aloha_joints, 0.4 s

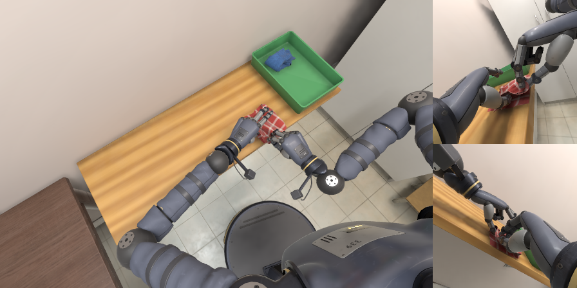R joints 68 31 -123 132 -34 -92 107, 426 -25 45, 65 22 -73, 69 24 68, 0, tips 16 43 123, 22 54 125, 4 52 124, -10 43 56, -22 42 51. L joints 41 45 -73 110 28 -4 33, 484 -4 34, 26 -62 -74, -47 58 -66, 67, tips 15 -36 124, 23 -117 119, 4 -120 123, -10 -40 66, -21 -39 59. Torso joints 637. Base. Camera 228 238 751, 33 -10 -94, -32 -95 -1
[0.721, 0.793, -1.277, 1.913, 0.489, -0.074, 0.574, 0.70, 0.015, -0.036, 0.124, 0.023, -0.117, 0.119, 0.004, -0.120, 0.123, -0.010, -0.040, 0.066, -0.021, -0.039, 0.059, 1.186, 0.543, -2.145, 2.298, -0.602, -1.598, 1.865, 0.00, 0.016, 0.043, 0.123, 0.022, 0.054, 0.125, 0.004, 0.052, 0.124, -0.010, 0.043, 0.056, -0.022, 0.042, 0.051, 0.637, 0.000, 0.000, 0.000]

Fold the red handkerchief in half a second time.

[0.870, 0.801, -1.427, 1.884, 0.517, -0.019, 0.572, 0.69, 0.015, -0.036, 0.124, 0.023, -0.118, 0.119, 0.004, -0.120, 0.123, -0.010, -0.040, 0.066, -0.021, -0.039, 0.059, 1.186, 0.544, -2.145, 2.296, -0.602, -1.595, 1.867, 0.00, 0.019, 0.064, 0.113, 0.021, 0.042, 0.120, 0.005, 0.042, 0.118, -0.010, 0.043, 0.056, -0.021, 0.041, 0.052, 0.637, 0.000, 0.000, 0.000]
